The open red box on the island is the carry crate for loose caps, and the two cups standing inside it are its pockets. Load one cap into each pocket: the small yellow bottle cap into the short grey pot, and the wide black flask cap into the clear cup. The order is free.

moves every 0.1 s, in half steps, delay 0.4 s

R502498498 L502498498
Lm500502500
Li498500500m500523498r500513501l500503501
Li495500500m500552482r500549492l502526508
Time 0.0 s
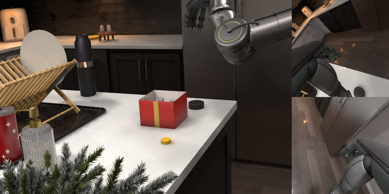C517 R788576704500600500466500594114t518487647i525624648m505625649r485625645l467623622e840563618 L555548621500600500534500406114t518513647i525376648m505376649r485375645l467377622e564546529

Li494500499m502564454r502570465l507563495
Li495500499m503547449r503559437l509572462
Lm502520464r503528444l505545445
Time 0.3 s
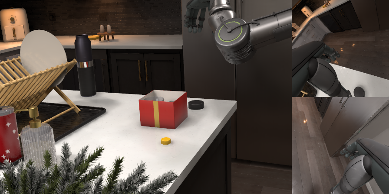C517 R788576704500600500466500594114t518487647i525624648m505625649r485625645l467623622e840563618 L555548621500600500534500406114t518513647i525376648m505377649r485375645l467377622e564546529

Ll502513455
Lm500502492l500498484
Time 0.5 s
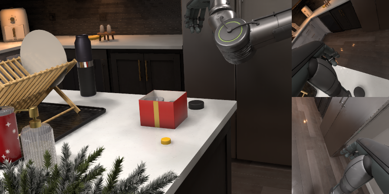C517 R788576704500600500466500594114t518487647i525624648m505625649r485625645l467623622e840563618 L555548621500600500534500406099t518513647i522376648m504415639r485409642l468393628e564546529

Lm500500494r500500498l501500498
Ll501500498
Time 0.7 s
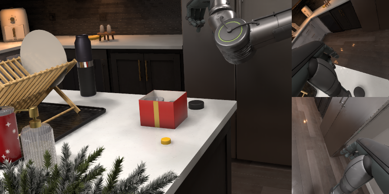C517 R788576704500600500466500594114t518487647i525624648m505625649r485625645l467623622e840563618 L555548621500600500534500406084t518513647i519376648m507446601r488451596l474451604e564546529

hold
hold
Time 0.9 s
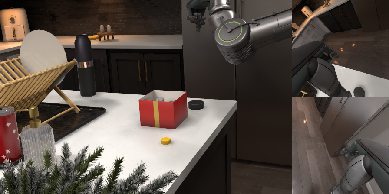C517 R788576704500600500466500594114t518487647i525624648m505625649r485625645l467623622e840563618 L555548621500600500534500406083t518513647i518376647m507448594r488452580l474454575e564546529

L493512493t500498501i500508502l500500498
L486526488t500495501i500512502
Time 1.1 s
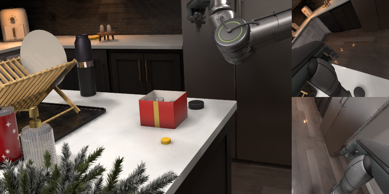C517 R788576704500600500466500594114t518487647i525624648m505625649r485625645l467623622e840563618 L555548621500600500534500406083t518513647i518376647m507448589r488452579l475453575e564546529

L480550485t500492501i500514501
L480568485t500489501i500511500
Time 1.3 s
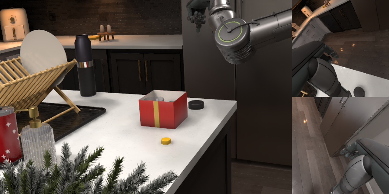C517 R788576704500600500466500594114t518487647i525624648m505625649r485625645l467623622e840563618 L555548621500600500534500406083t518513647i518376647m507448589r488452579l475453572e564546529

L480590485t500490500i500504500
L482604487i500503500
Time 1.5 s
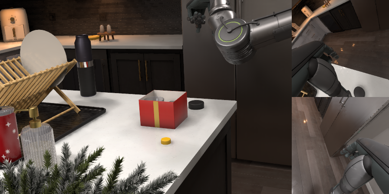C517 R788576704500600500466500594114t518487647i525624648m505625649r485625645l467623622e840563618 L555549621500600500534500406080t518512647i518380649m507448589r488452579l475453572e564546529

L482612487t500497498
L480614487
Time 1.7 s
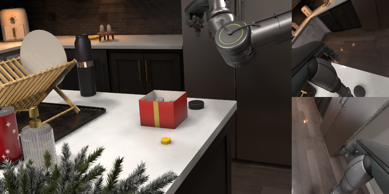C517 R788576704500600500466500594114t518487647i525624648m505625649r485625645l467623622e840563618 L553553620500600500534500406071t518507648i518390649m507448589r488452579l474453571e564547526

L482614487502498500500t500499500
L482614487t500497500
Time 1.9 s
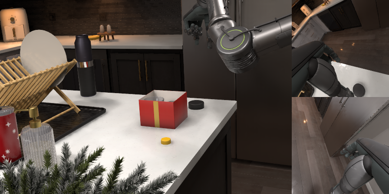C517 R788576704500600500466500594114t518487647i525624648m505625649r485625645l467623622e840563618 L551561619500600500534500406061t518499649i518393649m507448589r488452579l474453571e564551523

L481612485
L482608487
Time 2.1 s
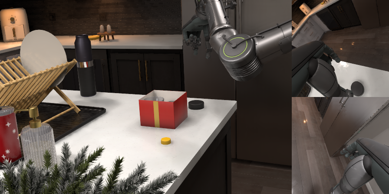C517 R788576704500600500466500594114t518487647i525624648m505625649r485625645l467623622e840563618 L549571618500600499534499406059t518498648i518394649m507448589r488452579l474453571e566556520

L482596487500498502500
L484580488
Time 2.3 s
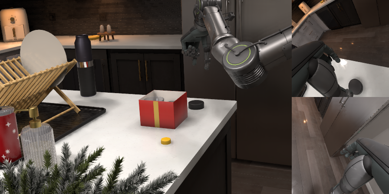C517 R788576704500600500466500594114t518487647i525624648m505625649r485625645l467623622e840563618 L548581617501600500534500406058t518497648i518394649m507448589r488452579l474453571e568561517

L486560488
L488542490
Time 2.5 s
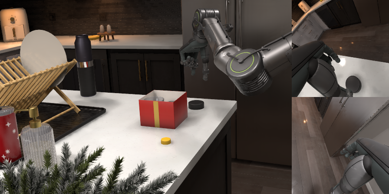C517 R788576704500600500466500594114t518487647i525624648m505625649r485625645l467623622e840563618 L546591616501600500534500406056t518495648i518394649m507448589r488452579l474453571e570566514

L495522493
hold
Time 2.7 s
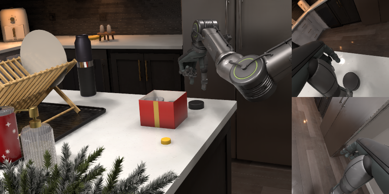C517 R788576704500600500466500594114t518487647i525624648m505625649r485625645l467623622e840563618 L544599615501600500535500406056t518495648i518395649m507448589r488452579l474453571e572570512

L500502498
hold
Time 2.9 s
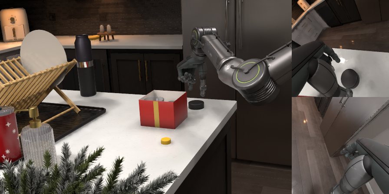C517 R788576704500600500466500594114t518487647i525624648m505625649r485625645l467623622e840563618 L543604614500600500535500406056t518495648i518395649m507448589r488452579l474453571e574572511

L500498498
hold
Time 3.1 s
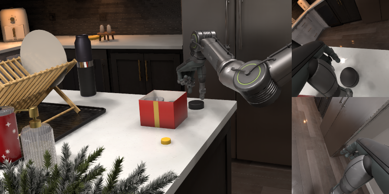C517 R788576704500600500466500594114t518487647i525624648m505625649r485625645l467623622e840563618 L542606614500600500535500406056t518495648i518395649m507448589r488452579l474453571e574573510

hold
hold
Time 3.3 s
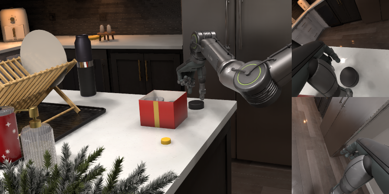C517 R788576704500600500466500594114t518487647i525624648m505625649r485625645l467623622e840563618 L542607614500600500535500406056t518495648i518395649m507448589r488452579l474453571e574574510

L501494496
hold
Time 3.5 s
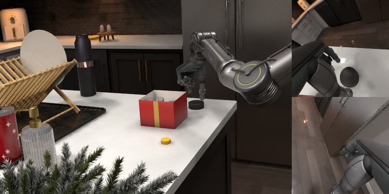C517 R788576704500600500466500594114t518487647i525624648m505625649r485625645l467623622e840563618 L542607614500600500535500406056t518495648i518395649m507448589r488452579l474453571e574574510

hold
hold
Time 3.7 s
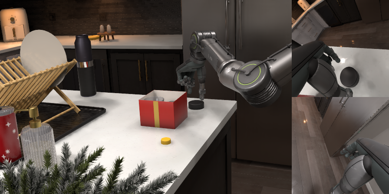C517 R788576704500600500466500594114t518487647i525624648m505625649r485625645l467623622e840563618 L542607614500600500535500406056t518495648i518395649m507448589r488452579l474453571e574574510

L502498498
hold
